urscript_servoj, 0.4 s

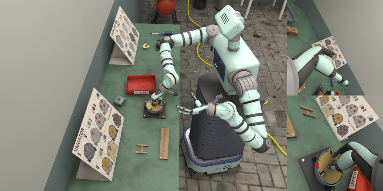R joints 93 22 -83 92 76 -91 116, 504 83 73, 0 0 -100, 99 15 0, 13, tips 12 21 105, 13 56 106, 6 36 62. L joints -2 53 41 143 81 -57 136, 408 318 346, 57 -81 15, -81 -53 26, 81, tips 13 10 103, 18 -89 104, 3 -89 105. Torso joints 239. Base. Camera 710 1135 1290, -9 -68 -73, -99 15 -3
servoj([1.6290, 0.3888, -1.4402, 1.6113, 1.3293, -1.5965, 2.0171]) # right
rq_move(215) # right
set_thumb([0.012, 0.021, 0.105]) # right
set_index([0.013, 0.056, 0.106]) # right
set_middle([0.006, 0.036, 0.062]) # right
servoj([-0.0402, 0.9269, 0.7069, 2.4943, 1.4139, -0.9910, 2.3805]) # left
rq_move(0) # left
set_thumb([0.013, 0.010, 0.103]) # left
set_index([0.018, -0.089, 0.104]) # left
set_middle([0.003, -0.089, 0.105]) # left
set_torso([0.239])
set_base([0.000, 0.000, 0.0000])

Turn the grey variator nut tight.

servoj([1.6013, 0.4831, -1.4349, 1.6756, 1.3092, -1.5712, 1.9816]) # right
rq_move(220) # right
set_thumb([0.013, 0.023, 0.105]) # right
set_index([0.013, 0.056, 0.105]) # right
set_middle([0.006, 0.036, 0.063]) # right
servoj([-0.0406, 0.9270, 0.7080, 2.4965, 1.4139, -0.9917, 2.3823]) # left
set_base([0.000, 0.000, 0.0007])
